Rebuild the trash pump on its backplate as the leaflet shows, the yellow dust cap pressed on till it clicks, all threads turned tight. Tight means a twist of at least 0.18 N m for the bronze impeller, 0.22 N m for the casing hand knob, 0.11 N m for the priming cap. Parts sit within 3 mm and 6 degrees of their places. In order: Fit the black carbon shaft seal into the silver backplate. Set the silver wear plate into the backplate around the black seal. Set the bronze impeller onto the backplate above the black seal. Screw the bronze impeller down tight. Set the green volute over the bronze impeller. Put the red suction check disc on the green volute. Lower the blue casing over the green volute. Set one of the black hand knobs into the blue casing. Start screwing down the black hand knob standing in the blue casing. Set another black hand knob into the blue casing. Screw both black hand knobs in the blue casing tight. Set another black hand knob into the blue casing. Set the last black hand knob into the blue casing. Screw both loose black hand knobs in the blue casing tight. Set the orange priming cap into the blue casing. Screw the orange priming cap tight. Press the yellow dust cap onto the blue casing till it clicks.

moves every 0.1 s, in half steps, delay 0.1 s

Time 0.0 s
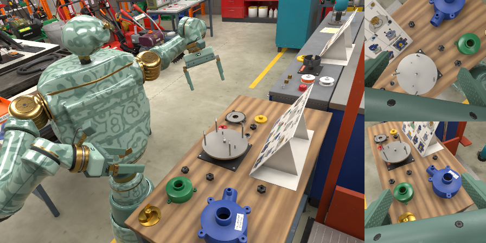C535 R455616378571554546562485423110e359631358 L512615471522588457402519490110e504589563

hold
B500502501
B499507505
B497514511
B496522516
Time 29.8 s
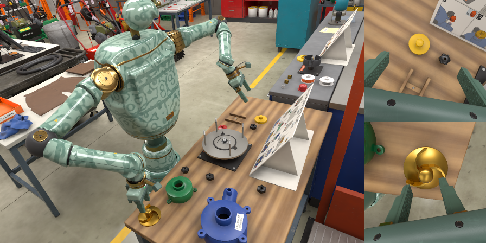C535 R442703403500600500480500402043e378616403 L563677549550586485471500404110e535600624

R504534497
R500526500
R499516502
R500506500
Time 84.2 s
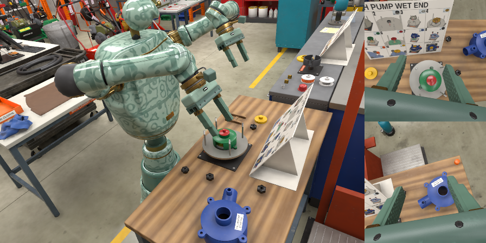C535 R519608394549580465441500419068e420566406 L547608494537583459425500433060e547577585

R500528500e503540490 L500528500e506532496
R500538500e504552488 L502538501e509542496
R501546498e504558487 L501546498e509548496
R500554500e505566485 L500554500e512554495
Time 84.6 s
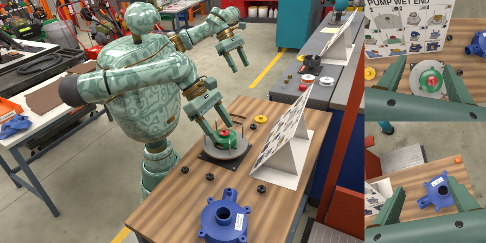C535 R519616394549580465441500419068e421576403 L547616494537583459425500433060e548585585

R500552500e505562485 L500552500e512552495
R500540500e504550488 L500540500e509542496
R500532500e504542493 L500532500e507534495
R499536502e504546491 L499536502e507538495
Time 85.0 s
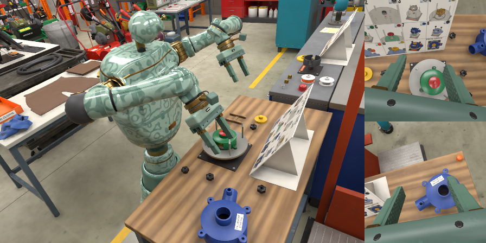C535 R519625394549580465441500419068e422587401 L547625494537583458425500433060e550594584

R500538500e504548491 L499540502e509540496
R500538500e504548491 L500538500502500501500e510540494
R500540500502500501500e504550491 L500540500e510544494
R500544500e505554489 L500544500e512548495
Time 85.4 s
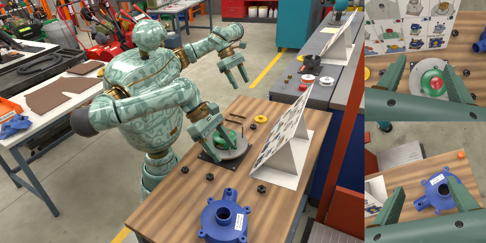C535 R520634394548580465441500419068e423598399 L547634494537583459425500433060e552603583

R500548500e504558487 L500548500e513550495
R499540502e504552488 L500540500e512544495
R497542501e504552488 L497542501e512544495
R497542501e506554487 L497544501e512546495
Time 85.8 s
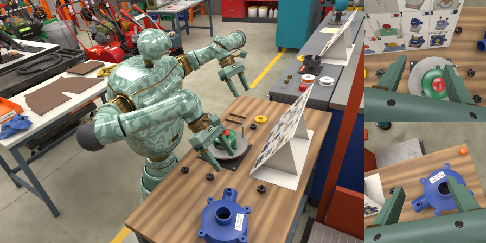C535 R519643394548580465441500419068e423609396 L547643494537583459425500433060e555613582

R500540500e505550489 L500540500e512542495
R500538500e505552489 L500538500e512542495
R499542502e506558487 L499542502e514546494
R499544502e507562486 L499546502e514550494
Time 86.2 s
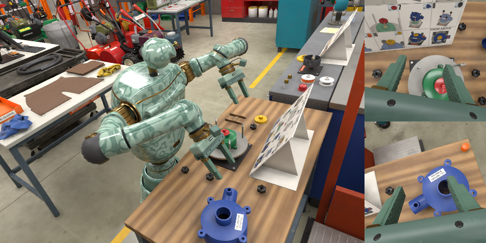C535 R519652394548580465441500419068e424621394 L547652494537583459425500433060e557622580

R499544502e507562486 L497544501e515548492
R497538501e507558486 L497538501e513544491
R497526501498500499500e506550487 L497528501e511536492
R496514503e506538492 L496516503498500499500e510524494
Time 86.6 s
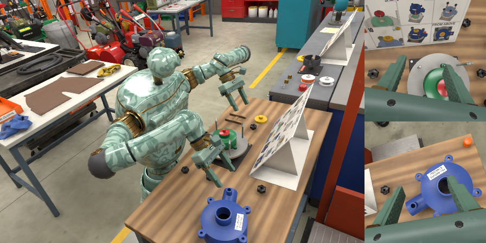C535 R519660394549580465441500419068e426632391 L547660494537583459426500433060e560631579

Re507524495 L496506503
hold
hold
hold
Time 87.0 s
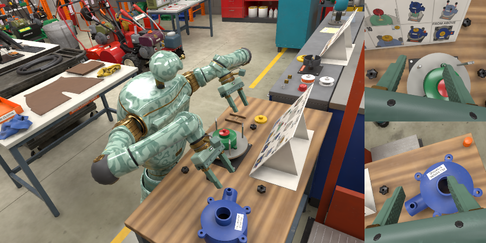C535 R519660394549580465441500419068e427635390 L547660494537583458425500433060e561633578

hold
R497516492502494505500 L515508523502494501500
R495534482505488512506 L530512548502488501500
R496554471510478521500 L544518573503480504500
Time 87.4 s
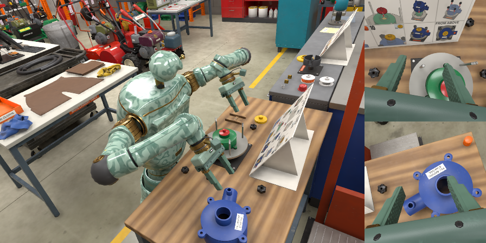C535 R519664392547582468445499417074e426637390 L550662499539583460428500430060e560634583

R495568464513470529504 L555522588502474505500
R488574465514466529500 L562524596502466505500
R482570473515468528500 L563524598503464504500
R483556480511476519500 L561524597504462502500
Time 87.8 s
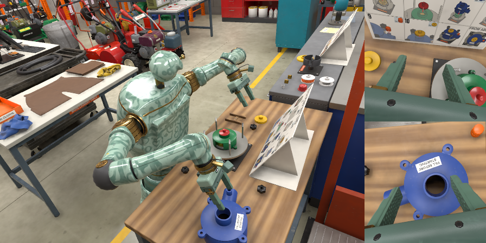C535 R517678386534593486465499406078e427641389 L562667518543585471445499416060e555640602

R487540487507484513500 L561524597502460501500
R493520492 L563524598503460499500
L563522598501462498500
L560522595501466498500
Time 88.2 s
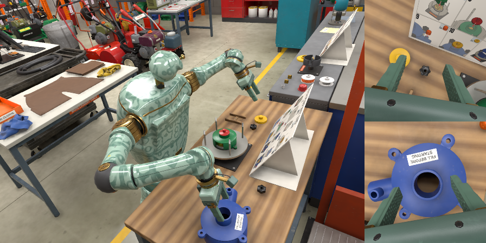C535 R515684383530595492472500404078e427643388 L576672538549586484470500405060e547647616

L557522591500470496500
L549518576500476496500
L537512556502484496500
L519506529501492498500
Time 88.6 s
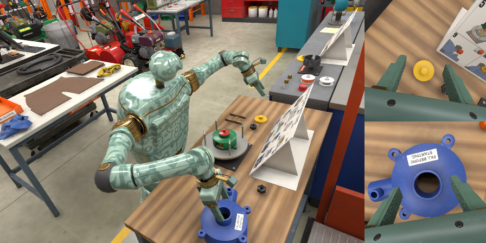C535 R515684384530595491472500404078e427643388 L586676554553585493487500401060e540651625

hold
hold
L500498500
R499502502
R500516500
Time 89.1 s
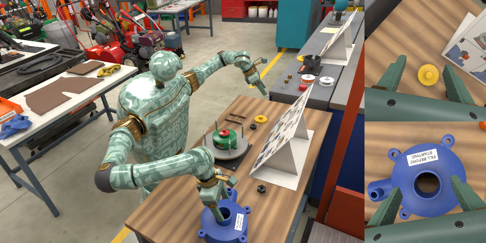C535 R515684384530595491472500404078e427643388 L587676555553584494488500401060e539652625

R498530499
R498538499
R498540499
R498538499
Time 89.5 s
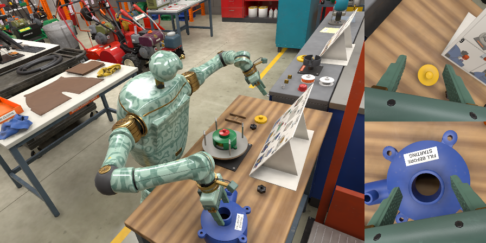C535 R515691383530595491472500404078e427646388 L587676555553584494488500401060e539652625

R498532499
R500520500
R499508502
hold
